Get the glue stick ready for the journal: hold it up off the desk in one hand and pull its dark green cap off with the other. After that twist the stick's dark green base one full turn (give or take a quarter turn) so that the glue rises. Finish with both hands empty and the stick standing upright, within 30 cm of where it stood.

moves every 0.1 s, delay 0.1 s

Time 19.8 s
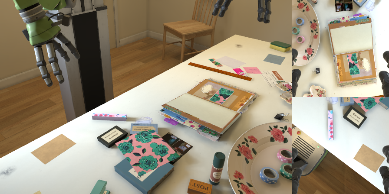C533 R438578418532595502492504400126t518426647i518574647m482574647r482426647e422540492 L569546440483595475436508576126t518574647i518426647m482426647r482574647e530510510

R499499501 L499499501
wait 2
R500500501
Rt500501500i500499500m500499500r500501500 Lt500499500i500501500m500501500r500499500
R502499500500497501500t500507500i500494500m500494500r500506500 L500500501499502497500t500493500i500507500m500507500r500493500
R505499498500494503500t500512500i500488500m500488500r500512500 L499500501498504492500t500488500i500512500m500512500r500488500
R499499501500500500500t500511500i500489500m500489500r500511500 L499499501500500500500t500489500i500512500m500512500r500488500
Rt500509499i500489499m500489499r500511499 Lt500491500i500511500m500511500r500489500
Rt500506500i500489500m500489500r500511500 Lt500494500i500511500m500511500r500489500
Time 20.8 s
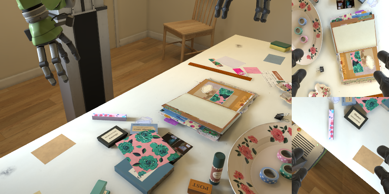C533 R439578418530595503495504400110t518437647i518563647m482563647r482437647e422540490 L569546440486596474438512577110t518563647i518437647m482437647r482563647e529511511

Rt500505500i500489500m500489500r500511500 Lt500495500i500511500m500511500r500489500
R500500501t500505500i500488500m500488500r500512500 Lt500495500i500511500m500511500r500489500
Rt500506500i500489500m500489500r500511500 Lt500493500i500511500m500511500r500489500
Rt500508500i500489500m500489500r500511500 Lt500492500i500511500m500511500r500489500
Rt500509500i500488500m500488500r500512500 Lt500492500i500511500m500511500r500489500
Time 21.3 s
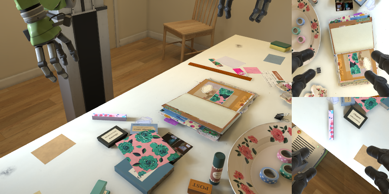C533 R439578418531595502494504400085t518446647i518547647m482547647r482453647e422540491 L569546440484595475437510577086t518554647i518452647m482452647r482548647e530511511

Rt500509500i500488500m500488500r500512500 Lt500492500i500512500m500512500r500488500
Rt500509500i500488500m500488500r500512500 Lt500491500i500512500m500512500r500488500
Rt500509500i500495500m500495500r500505500 Lt500491500i500506500m500506500r500494500
Rt500510500i500495500m500495500r500505500 Lt500490500i500505500m500505500r500495500
Rt500512500i500496500m500496500r500504500 Lt500488500i500504500m500504500r500496500
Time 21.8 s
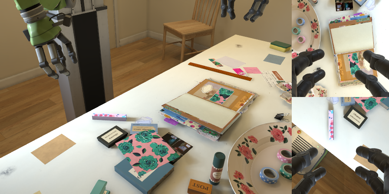C533 R439578418531595502494504400056t518459647i518532647m482532647r482468647e422540491 L569546440484595475437510577057t518541647i518468647m482468647r482532647e530511511

Rt500505499i500490498m500490498r500510498 Lt500498499i500505499m500505499r500495499
Rt500501500i500498500m500498500r500502500 Lt500489497i500520494m500520494r500480494
R500500499t500503500 L500499501499501499500t500496500i500501500m500501500r500499500
R503501493501499501500t500513497i500486496m500486496r500514496 L499500501498503495500t500490499i500510498m500510498r500490498
R507503485502497502500t500501500i500502500m500502500r500498500 L499500501497506489500t500500502i500491503m500491503r500509503
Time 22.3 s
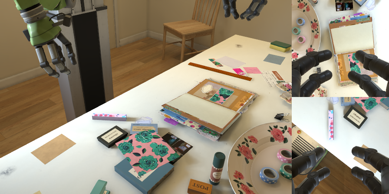C533 R439578418531595502494504400042t518468647i518526646m482526646r482474646e422540491 L569546440484595475437510577030t518528645i518481644m482481644r482519644e530511511

R512506472502494504500t500500501 L498501501496511481500
R517508461502491505500t500496502 L497502500495515475500t500503501
R522510452500487505500 L496502499496519470500
R526510449497483505500 L497502499497522466500
R530510449494478505500 L498503500500524464500
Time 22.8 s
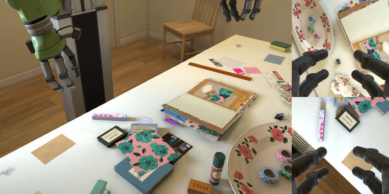C533 R446582402524597510507508401040t518472647i518528646m482528646r482472646e423540471 L569546440512594468464535587039t518528647i518473647m482473647r482527647e519521516

R533509451491474506500 L498503501502524464500
R535508453488468508500 L498503501504524464500
R537507456486462511500 L498503501507524463500
R538506463485459513500 L498503500509524463500
R537505469486457515500 L499502500511523463500
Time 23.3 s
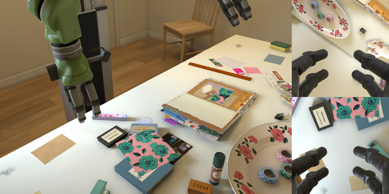C533 R463588376506600503555500416040t518472647i518528646m482528646r482472646e434536447 L569547439552574457529532590039t518528647i518473647m482472647r482527647e504535527

R535503475488457517500 L499503500513523462500
R533502480489457519500e530487492 L499502500515522462500
R531501484491457520500 L499502500516521462500
R531500488493458522500 L499502500517520461500
R530500491494459524500 L499502500518519461500
